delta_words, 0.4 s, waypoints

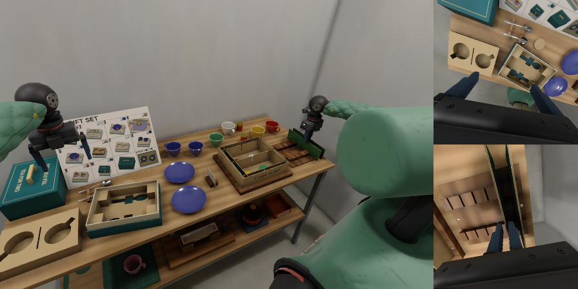R 509 667 982, 0 100 -1, 90 1 44, 13. L -461 459 528, 0 100 0, 85 0 52, 110. Base. Camera 755, 1 59 81, 100 -2 0

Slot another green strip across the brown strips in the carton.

R down 15 away 2 tipaway 0 L right 1 up 1 near 1 tipaway 0 B500500500
